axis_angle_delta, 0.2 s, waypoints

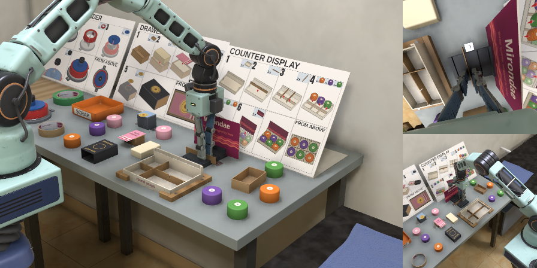R 616 -9 36, 0 -1 -100, 100 5 0, 14. Base. Camera -462 -1049 739, 66 64 -40, 70 -71 0

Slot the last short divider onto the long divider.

position: 0.0 0.0 0.0; gripper: 0.0
base: 0.0 0.0 0.0
